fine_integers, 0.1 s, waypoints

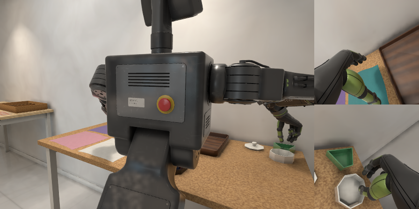R 529 -435 98, 0 0 -100, 49 -87 0, 26, tips 15 26 125, 23 67 125, 6 67 125, -10 40 66, -21 39 60. L 546 196 211, 0 0 -100, -100 0 0, 96, tips 15 12 123, 21 -106 124, 4 -106 125, -13 -107 122, -28 -104 102. Base. Camera -499 -218 386, 91 40 -14, 40 -91 1
52862,-43486,9846,-30343,-8001,19,2581,1512,2637,12455,2337,6697,12497,612,6738,12490,-993,4032,6628,-2142,3928,5995,54631,19569,21055,22204,-22209,-34,9600,1503,1197,12309,2112,-10565,12424,399,-10619,12530,-1257,-10690,12154,-2814,-10437,10222,0,0,0

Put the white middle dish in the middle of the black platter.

53637,-45961,8661,-30421,-7855,1,2540,1533,2647,12377,2336,6755,12549,614,6752,12540,-999,4063,6553,-2118,3932,6006,54625,19660,21038,22205,-22208,-18,9600,1503,1197,12309,2112,-10565,12424,399,-10618,12530,-1257,-10691,12154,-2814,-10436,10223,59,-46,3
